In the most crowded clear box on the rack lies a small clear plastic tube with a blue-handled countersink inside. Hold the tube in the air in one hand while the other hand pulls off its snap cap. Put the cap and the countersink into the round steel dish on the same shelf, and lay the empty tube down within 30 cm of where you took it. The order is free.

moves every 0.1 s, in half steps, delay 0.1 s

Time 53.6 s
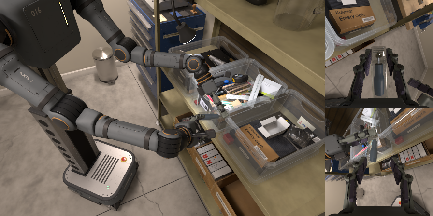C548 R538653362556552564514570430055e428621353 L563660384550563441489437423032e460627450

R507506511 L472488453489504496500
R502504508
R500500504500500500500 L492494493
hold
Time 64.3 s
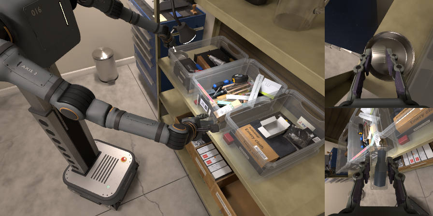C548 R544662374556552565514571431033e435615357 L524704573536580548580500439031e437615526

L508558502507518497500
L504546500507514497500
L502526497
L499512497503504499515
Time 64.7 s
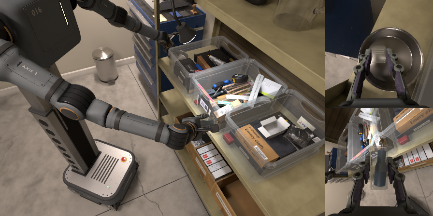C548 R544662374556552564514571431033e435615357 L526714575542578547573501432031e443621517

hold
hold
hold
hold
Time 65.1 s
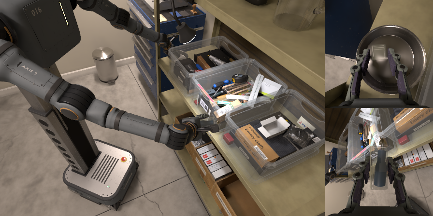C548 R544662374556552565514571431033e435615357 L526716575543577547572502431046e446622515

hold
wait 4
L495494497
hold
hold
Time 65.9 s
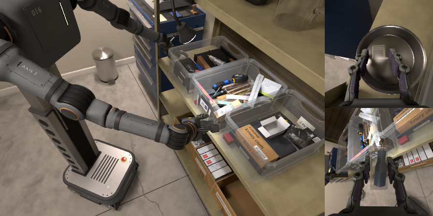C548 R544662374556552565514571431033e435615357 L526716575543577547572502431046e446622515

hold
hold
R479498504499498497500 L491472495
R461500507499496497500 L486448489
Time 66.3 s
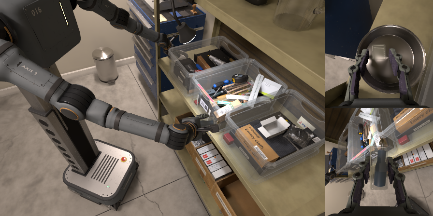C548 R544662374556552565514571431033e435615357 L526716575543577547572502431046e445622515

R439502512499494497500 L478430482499502497500
R425500516499492497500 L470430473497504498500
R413502520499490497500 L454446456488504500500
R408504522498488496500 L438466437482502503496
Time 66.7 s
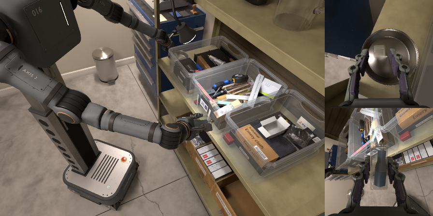C548 R537663375555552566516570431033e427624360 L524707573544577547572501430046e435617526

R399508524498486496500 L410492413472492509500
R391508526499484495500 L384510398465482516500
R384508526499484495500 L363522390461466523500
R381508527499484495500 L354522386459450529500
